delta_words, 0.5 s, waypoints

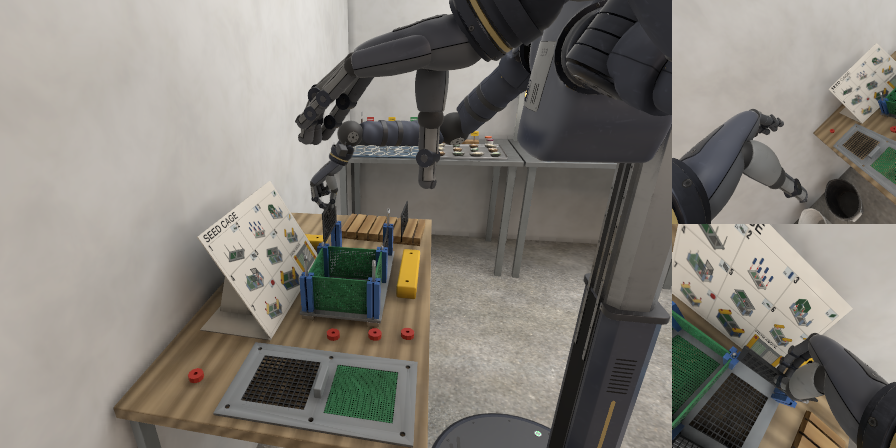R -38 438 1150, 17 98 -8, -98 18 11, 0, tips 16 40 124, 21 55 123, 4 53 121, -10 40 66, -22 39 60. L 32 96 395, -26 95 15, 83 30 -47, 96, tips 15 12 123, 21 -106 124, 4 -106 125, -13 -107 122, -28 -104 102. Base. Camera 647, -1 40 92, 100 3 0

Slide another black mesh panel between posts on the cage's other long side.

R down 43 near 1t502516494i500492497m501494497r500500500l500500500 L right 0 B500500500
